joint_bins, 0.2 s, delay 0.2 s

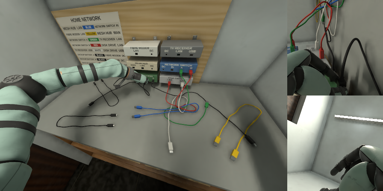R joints 105 28 4 97 -116 35 134, 473 -48 663, 60 71 36, -62 13 77, 16, tips 13 20 104, 13 60 105, 6 36 62. L joints 99 71 -83 90 127 -33 -74, 684 177 70, 67 -5 -74, 8 100 1, 1, tips 13 -29 104, 13 -50 106, 5 -37 56. Torso joints 114. Base. Head 17 27. Camera 246 27 415, 67 25 -70, 27 -96 -9

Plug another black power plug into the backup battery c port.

128 128 128 128 128 128 128 50 128 128 128 128 128 128 128 128 128 127 126 129 125 130 126 126 1 128 128 128 128 128 128 128 128 128 128 128 128 128 128 128
